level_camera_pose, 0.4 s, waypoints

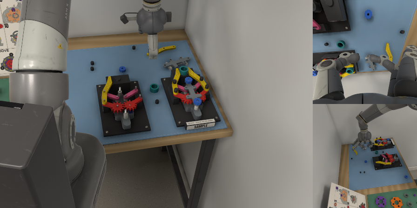R 23 755 1014, 4 100 2, -9 -2 100, 25, tips 0 -26 158, 30 116 164, 0 23 160, -30 122 159. Base. Camera 1658, 4 71 70, 100 -5 0
R506689504504600502491498600025t500500500i500500500m500500500r500500500 B500500500

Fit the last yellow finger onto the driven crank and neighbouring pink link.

R514693530501600502448499585025i500509493m500500501r500504496
